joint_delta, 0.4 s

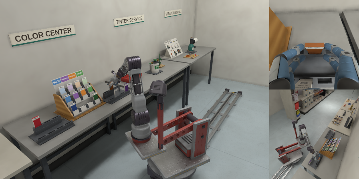R joints 97 9 112 50 29 18, 340 -601 131, 31 -62 -72, -90 -44 0, 55, tips 18 -35 146, 18 35 146, -18 35 147, -18 -34 147. Torso joints 140. Base. Camera 873 1214 903, -36 -84 -41, -91 42 -6

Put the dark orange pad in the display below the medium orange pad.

R500500500500500500477t500511500i500489500m500489500r500511500 B500500500
